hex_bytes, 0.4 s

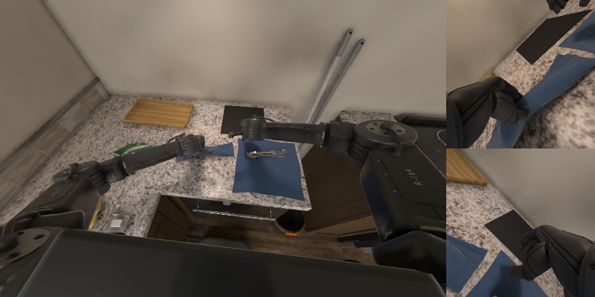R 93 529 456, 0 99 12, 1 -12 99, 35, tips 12 16 104, 18 63 105, 3 63 105, -10 63 102, -23 66 92. L -103 589 414, 0 100 5, -10 5 -99, 6, tips 13 -31 104, 17 -50 106, 4 -49 105, -11 -44 102, -23 -46 92. Base. Head 6 54. Camera 1541, 0 81 58, 100 0 0

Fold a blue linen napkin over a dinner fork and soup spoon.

8008008008008008009158008008008008008008008008008008008008008008007F87FB785800800800EE2800800800800800800800800800800800800800800800800800800800800
